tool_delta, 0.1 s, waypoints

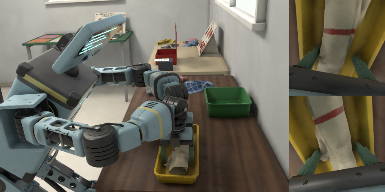R 86 619 963, 3 100 0, 98 -3 -21, 87. L 108 621 1095, 4 100 0, -98 4 21, 82. Base. Camera 645, -2 35 93, 100 6 0

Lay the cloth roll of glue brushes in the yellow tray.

R499486499500501499507 L500514499501500500513 B500500500
